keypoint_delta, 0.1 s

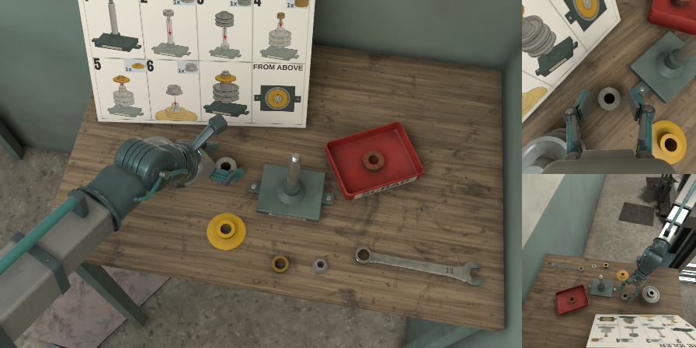R -68 967 477, 48 78 41, 65 0 -76, 62. Base. Camera 1008, 0 91 42, 100 0 0

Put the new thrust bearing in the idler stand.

R500518500500500500500500500 B500500500
